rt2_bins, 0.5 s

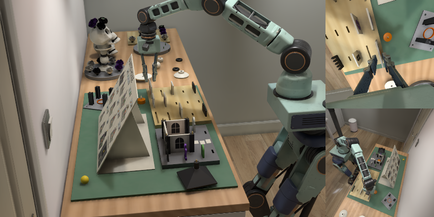R 560 -360 110, 1 -1 -100, 100 5 1, 22. Base. Camera 637 1653 918, -6 -90 -43, -100 8 -4

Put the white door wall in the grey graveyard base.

0 129 129 107 129 128 129 255 128 128 128
